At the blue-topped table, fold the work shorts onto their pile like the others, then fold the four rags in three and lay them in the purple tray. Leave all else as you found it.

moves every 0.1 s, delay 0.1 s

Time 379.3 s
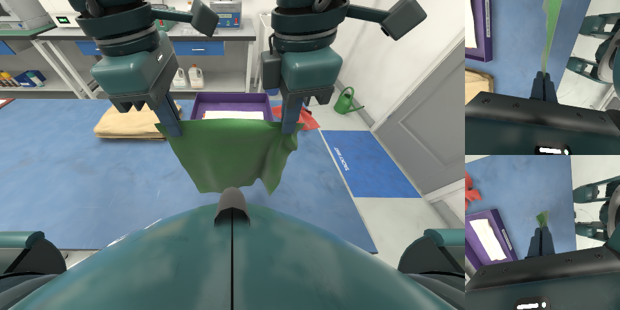C552 R525547303515599500500500400003e591501298 L476549303510599500501500400002e397507292 E500552

hold
hold
hold
hold
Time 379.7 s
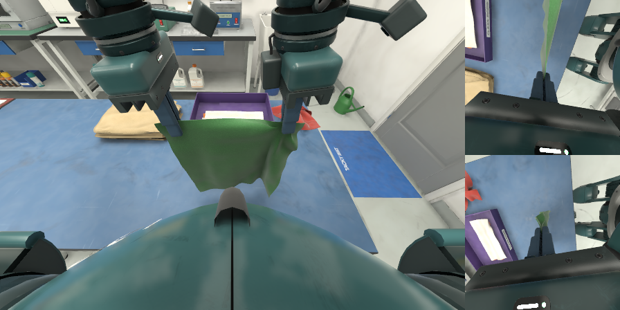C552 R525547303515599500500500400003e591501298 L476549303510599500501500400002e397507292 E500552

hold
hold
hold
hold
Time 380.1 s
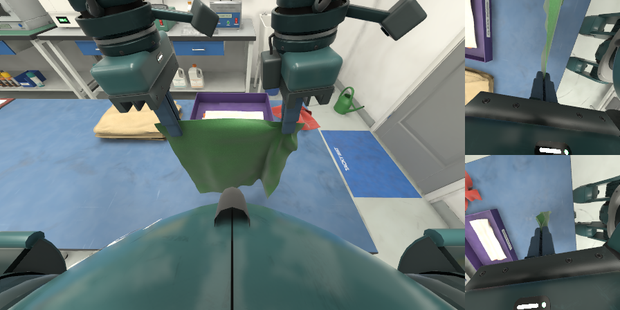C552 R525547303515599500500500400003e591501298 L476549303510599500501500400002e397507292 E500552

hold
hold
hold
hold
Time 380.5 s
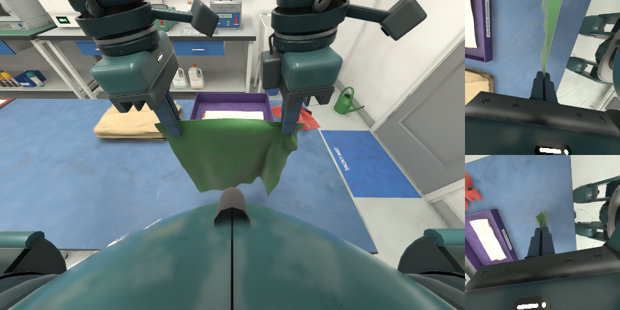C552 R525547303515599500500500400003e591501298 L476549303510599500501500400002e397507292 E500552

hold
hold
hold
hold
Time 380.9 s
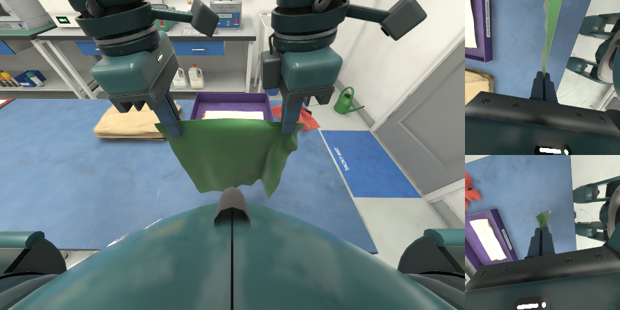C552 R525547303515599500500500400003e591501298 L476549303510599500501500400002e397507292 E500552

hold
B497500500
B486500500
B470500500
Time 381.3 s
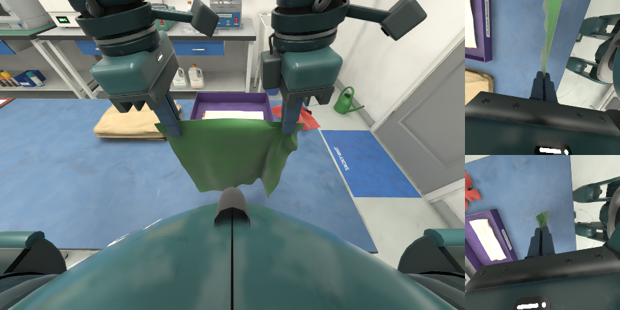C552 R525547303515599500500500400003e591501298 L476549303510599500501500400002e397507293 E500552

B455500501
B446501501
B444501501
L499501500 B449500500
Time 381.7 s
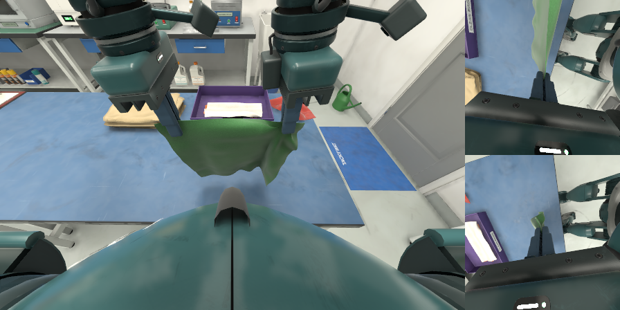C552 R525547303515599500500500400003e591501301 L476549303510599500501500400002e397508296 E500552

B459500500
B474500500
B490500500
hold
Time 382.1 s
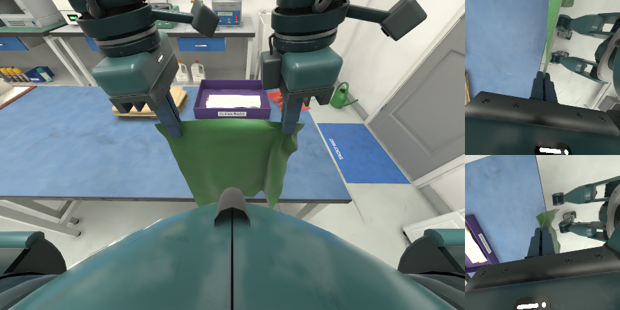C551 R525547303515599501500501400003e591501299 L476549303510599501501501400002e397508294 E500552

L499501502
hold
hold
hold
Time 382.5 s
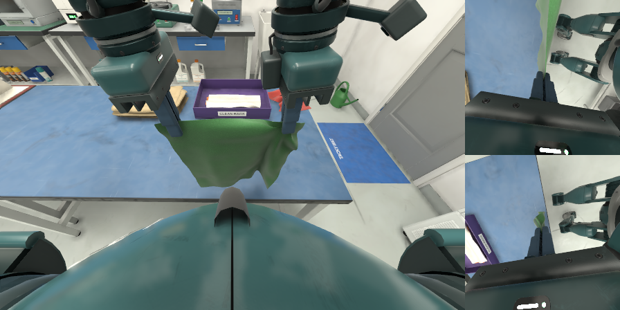C552 R525547303515599500500500400003e591501298 L476549303510599500501500400002e397508293 E500552

hold
R500500500500500500500 L500500500500500500500
hold
hold
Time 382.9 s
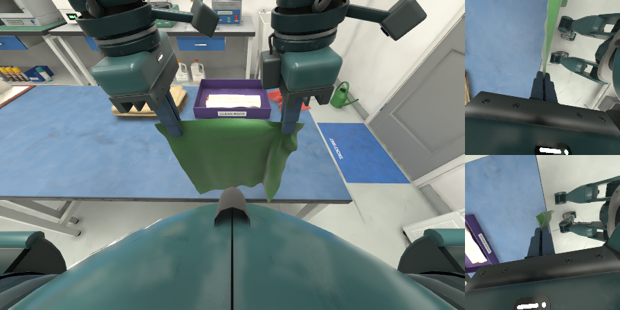C552 R525547303514599500500500400002e591501298 L476549303511599500500500400002e397508293 E500552

hold
hold
hold
hold
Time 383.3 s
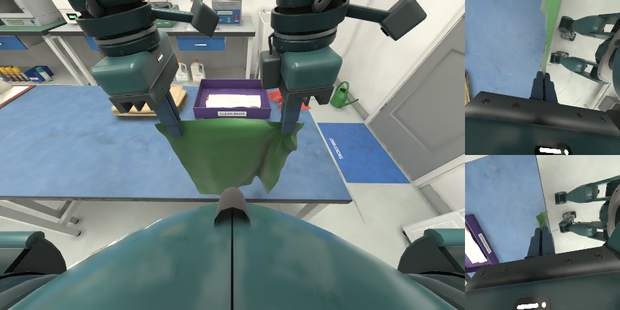C552 R525547303514599500500500400002e591501298 L476549303511599500500500400002e397508292 E500552

hold
hold
hold
hold
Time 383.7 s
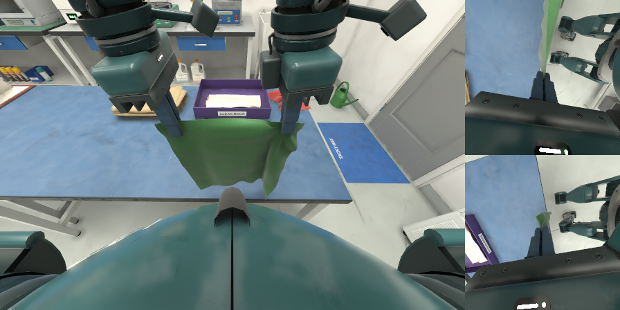C552 R525547303514599500500500400002e591501298 L476549303511599500500500400002e397508292 E500552

hold
hold
hold
hold
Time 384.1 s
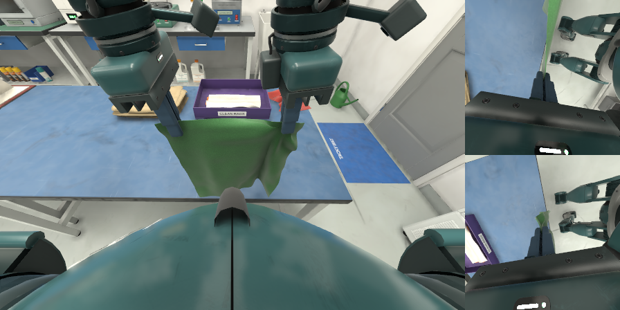C552 R525547303514599500500500400002e591501298 L476549303511599500500500400002e397508292 E500552

hold
hold
hold
hold
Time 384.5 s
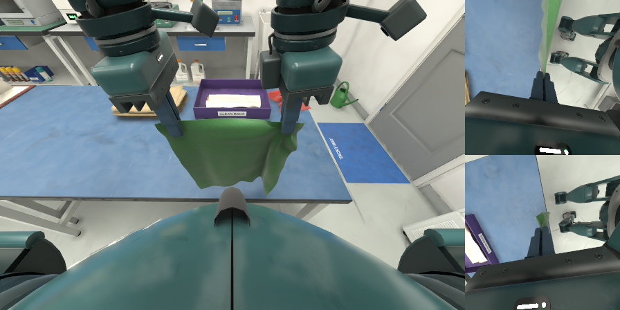C552 R525547303514599500500500400002e591501298 L476549303511599500500500400002e397508292 E500552

hold
hold
hold
hold
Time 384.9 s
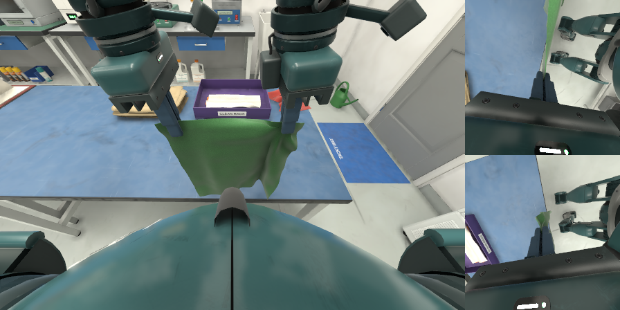C552 R525547303514599500500500400002e591501298 L476549303511599500500500400002e397508292 E500552

hold
hold
hold
hold
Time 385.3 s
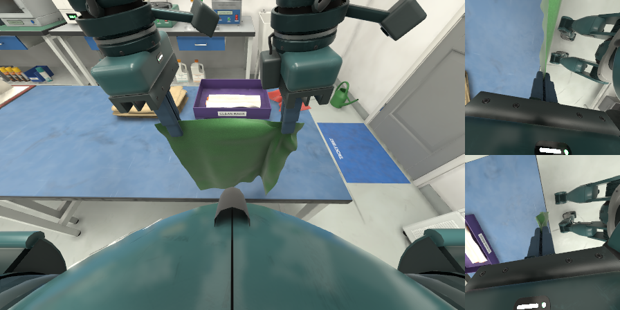C552 R525547303514599500500500400002e591501298 L476549303511599500500500400002e397508292 E500552

hold
hold
hold
hold
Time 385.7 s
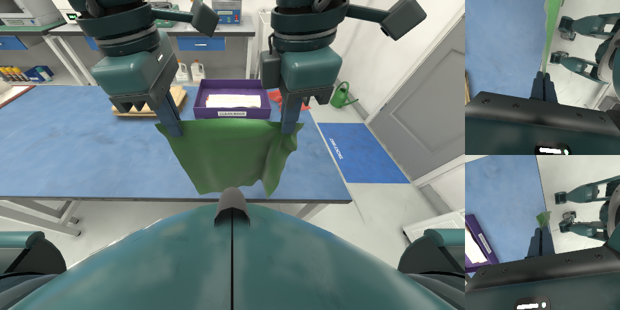C552 R525547303514599500500500400002e591501298 L476549303511599500500500400002e397508292 E500552

hold
hold
hold
R501502493496500501500 L499502493496500500500
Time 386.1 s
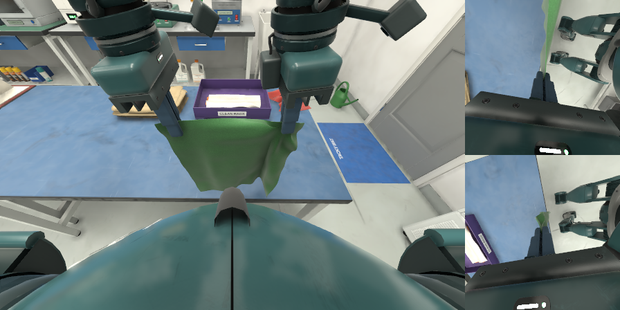C552 R525547303514599500500500400002e591501298 L476549303511599500500500400002e397508292 E500552

R501505486492500502500 L499505486492500500500
R500506482490500502500 L500506482491500500500
R500506482490500502500 L500506482491500500500
R500506482491500503500 L499505482490500500500
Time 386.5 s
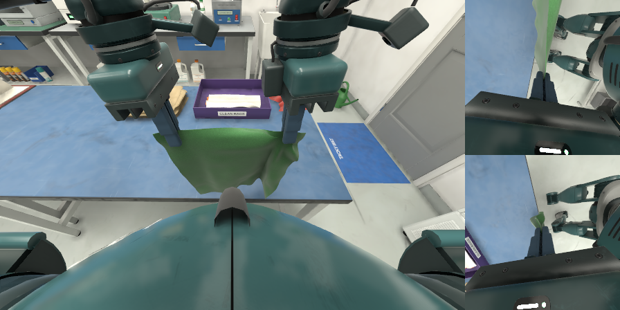C552 R525549297512599490501490401002e592503298 L476550297511599491500490400002e397509293 E500552

R500507483491501503500 L499507484490500499500
R501513489493500502500 L500513489493500499500
R501520496495500500500 L500520495495500500500
R500524499496500500500 L500524499496500501500
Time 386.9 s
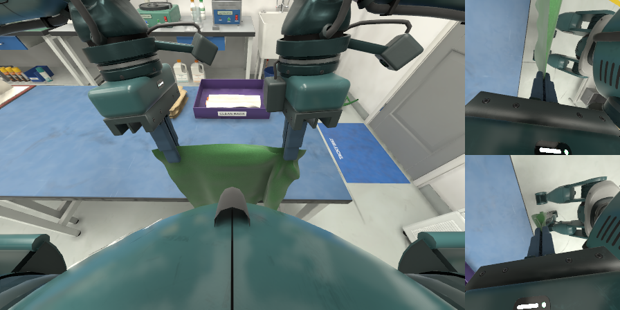C552 R525553292509598480501480402002e594507299 L476555291512597479500479402002e396512294 E500552

R500525499496500500500 L499525500497500500500
R501526499496500500500e501512504 L499525500497500500500e498511502
R501526499497500500500 L500526499496500500500e499511503
R501530500496500500500 L500530500496500500500
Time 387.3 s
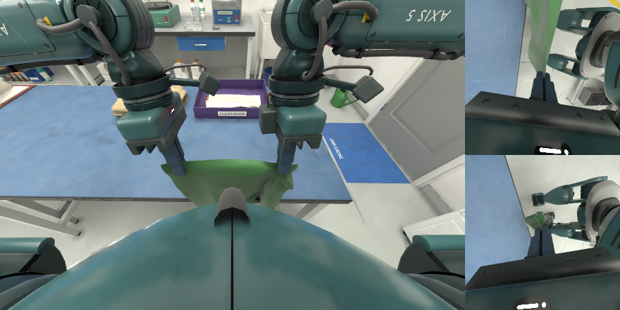C552 R525563292509596474500474403003e595512302 L476565291512596475500474403002e395517295 E500552

R501536501495500500500 L500535502495500500500
R500539502495500500500 L500538502494500500500
R500538503495499500500 L500538503495500501500
R501536509 L500536509497500500500
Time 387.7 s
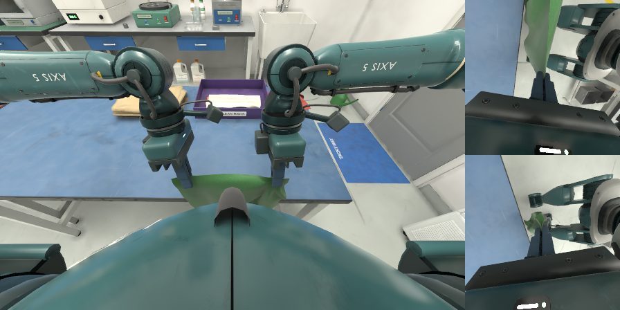C552 R525578292509594468500467405003e594521304 L476580292512594467500467406002e395525297 E500552

R501535516499500500500 L500534516
R501534519 L500533520e503513504
R501532521 L500532521
R500525524500500500500e494510504 L500525524
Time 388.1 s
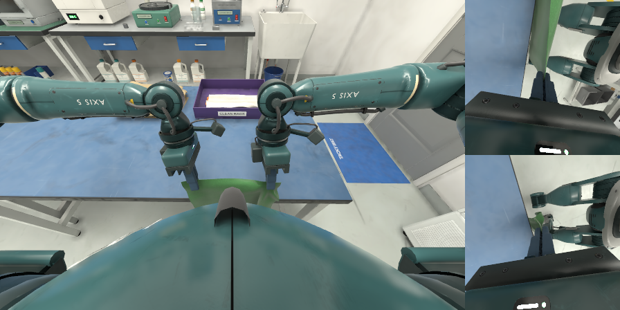C552 R525593299509593465500465406003e593530306 L476594298512593465500465406002e397533299 E500552

R500518526499500500500 L499517527499500500500
R500513528498500500500 L499513528498500500500
R501513528498500500500 L500513528498500500500
R501513528498500500500 L500513528498500501500
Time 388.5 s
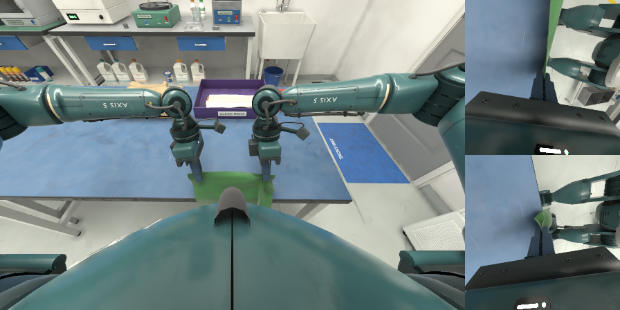C552 R525600310509592463500463407003e590534308 L476602310512592464500463407002e400537302 E500552

R501513528498500500500 L500512528498500501500
R501511529498500500500 L500510529498500500500
R501509531498499500500 L500508530498500500500
R500507532 L500507531498500500500
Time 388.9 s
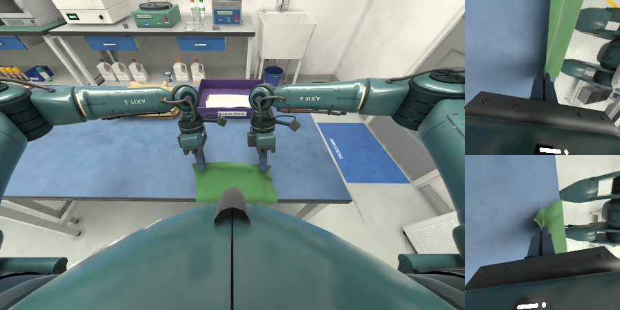C552 R525605322508591460500460409003e586538310 L476606322512591460500460408002e405541305 E500552

R500507532499500499500 L500507532498500500500
R501507532498500499500 L500507532498500500500
R501507529 L500507529498500500500
R501505518499500500500 L500505518
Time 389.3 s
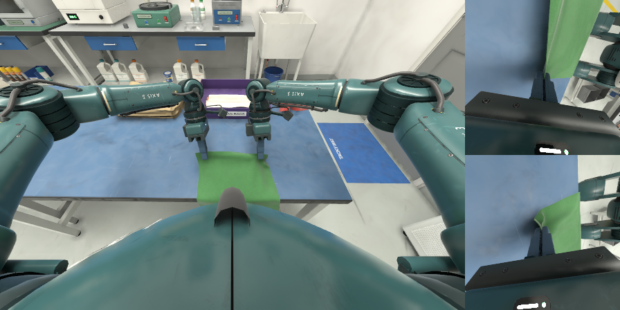C552 R525608335509590457501456410003e577541313 L476609335512589457500457410002e414544309 E500552

hold
R500500500
L499499500
hold
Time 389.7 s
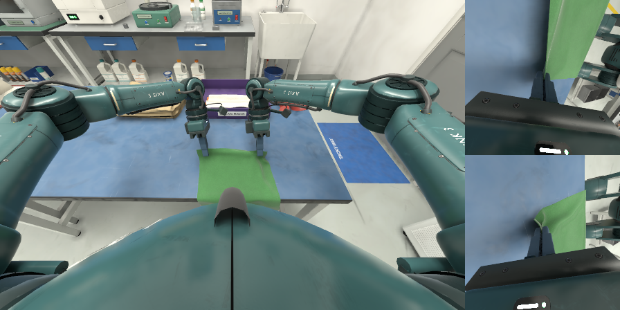C552 R525608338509590456501456410003e574542314 L476610338512589457500456410002e417545310 E500552

hold
hold
hold
hold
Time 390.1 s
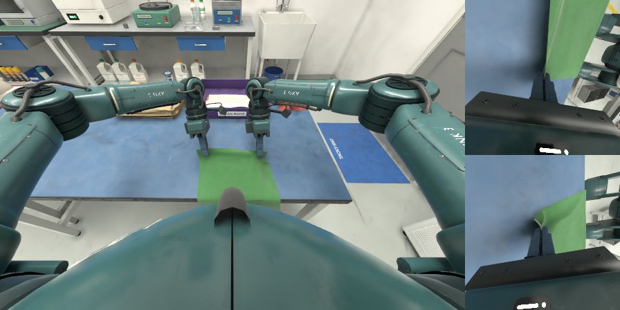C552 R525608338509590456501456410003e574542314 L476610338512589457500456410002e417545310 E500552

hold
B503500500
B512500500
B527501501
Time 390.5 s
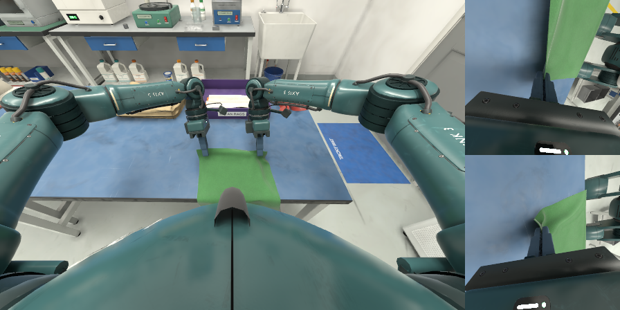C552 R525608338509590457501456410003e574542313 L476610338512589457500457410002e417545310 E500552

B542501501
B552501501
B554501501
B549501501
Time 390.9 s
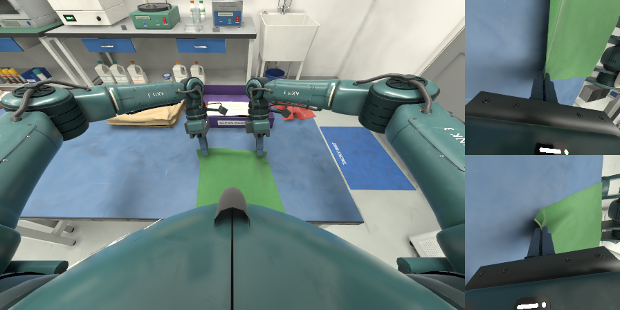C552 R525608338509590456500456410003e574542310 L476610338512589457500456410002e417545307 E500552

B537500501
B520500500
hold
hold
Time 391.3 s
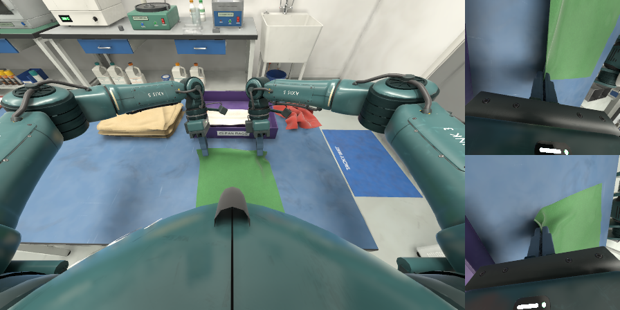C552 R524609338509589456500456410003e574542313 L476610338512589456500456410002e417545309 E500552

hold
hold
hold
hold
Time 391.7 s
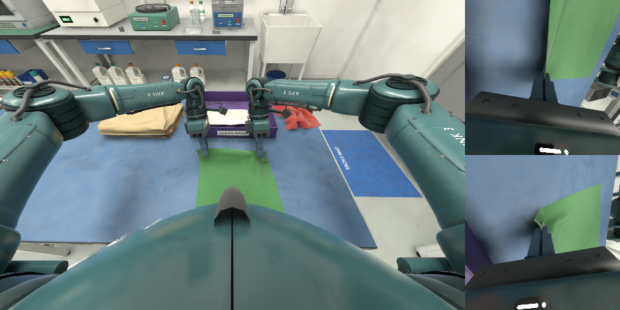C552 R525608338509590456501456410003e574542313 L476610338512589457500456410002e417545310 E500552

R500505501503500500500 L500505501503500500500
R500510502506500500500 L500510502506500500500
R500512502507500500500 L500512503507500500500
R500511502506500500500 L500511503506500500500
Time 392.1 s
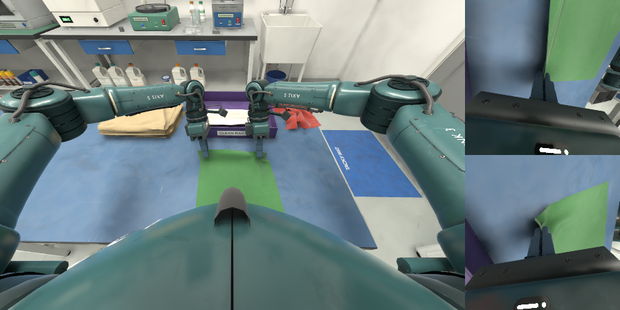C552 R524611339509592462500461408003e575542313 L476613338512592462500462408002e416545310 E500552

R500507502 L500507502504500500500
L500503501
R501503500501500500500
R501503500
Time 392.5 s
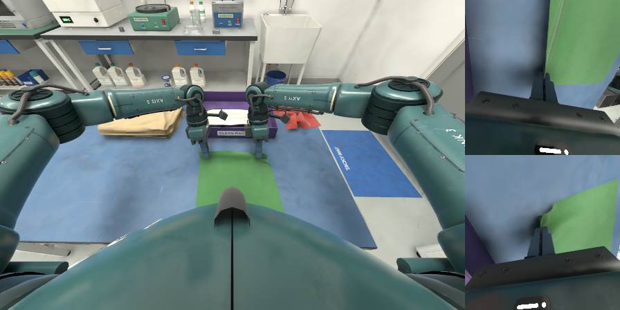C552 R524613339509593465500465406003e576543313 L476615339512593466500466406002e415546309 E500552

hold
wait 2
R501503500500500500510 L500500500500500500510
R501503501500500500505 L500500501500500500506
R500502501501500500504 L500500501500500500509
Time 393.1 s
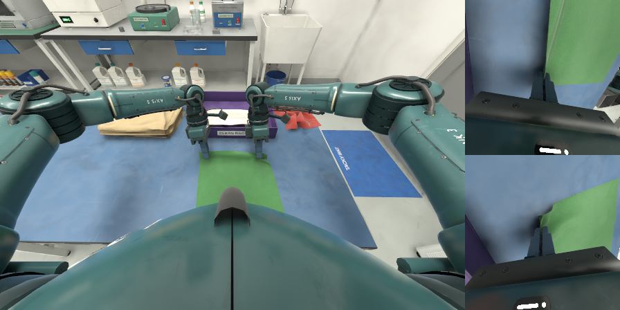C552 R525613339509593465500465406006e576543313 L476615339512593466500466406002e415546309 E500552

L500499501
hold
hold
hold
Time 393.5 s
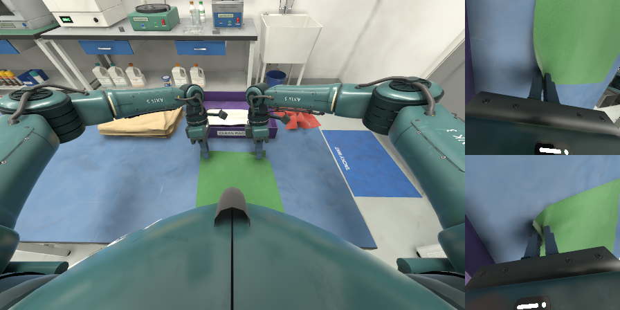C552 R525613340509594466500466406010e576543313 L476615340512593466500466406006e415546309 E500552

R500499500
hold
hold
R500500500500500500506 L500500500500500500505
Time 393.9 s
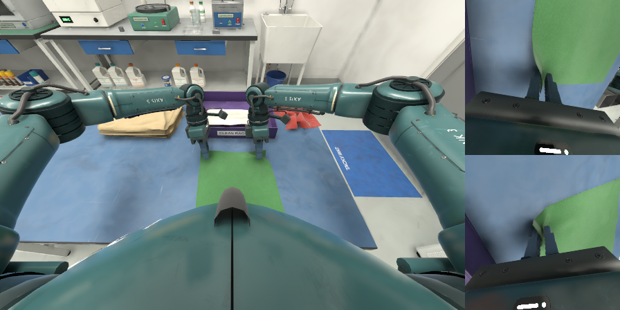C552 R525613340509594466500466406010e576543313 L476615340512593466500466406011e415546309 E500552

R500500501 L500499500
R500500502 L500499502
R500499505501500500500 L500499505501500500500
R500499508502500500500 L500499508503500500500
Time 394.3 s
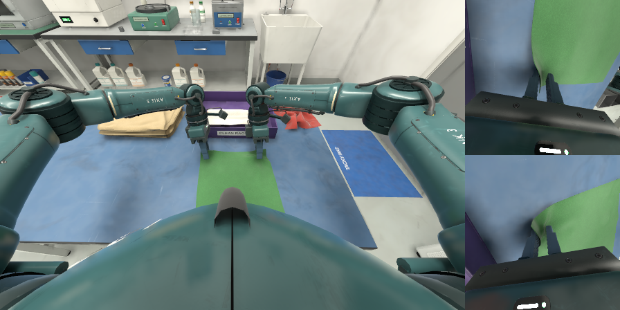C552 R525613340509594466500466406016e576543313 L476615340512593466500466406016e415545309 E500552

R500498510503500500500 L500498510504500500500
R500496509504500501513 L500496509504500500513
R501487505505501506500 L501487504505500501500
R503478500506502510521 L501478500506500501521
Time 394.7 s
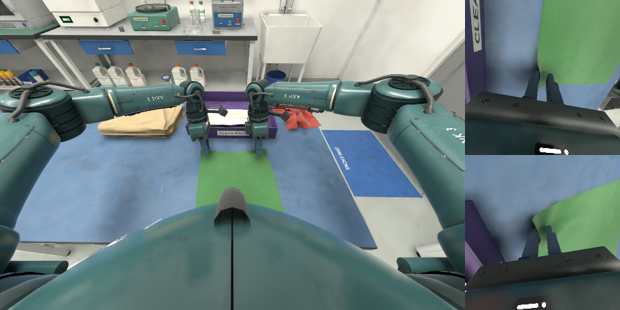C552 R524612344508595470500470405019e575542313 L476614343512595471500471404019e416545310 E500552

R504472498507503512500 L501473498506500501500
R503475493507503511507 L500475493506501502507
R502485479506502507500 L500485479507501501500
R501495464506501503504 L500495464507500500504
